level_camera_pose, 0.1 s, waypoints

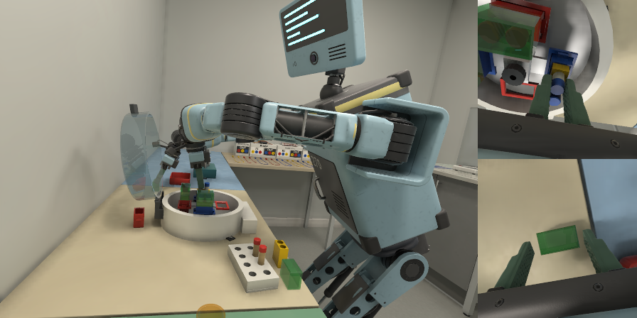R -334 313 1090, -40 92 -7, -17 0 99, 66. L -110 248 852, 21 98 6, -17 -3 99, 17. Base. Camera 366, 2 17 99, 99 -10 0
R417578523460592493483500599066 L472562463521598506483497599017 B500500500

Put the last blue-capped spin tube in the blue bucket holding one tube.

R415582522461592493482500598066 L472562463521598506483497599014
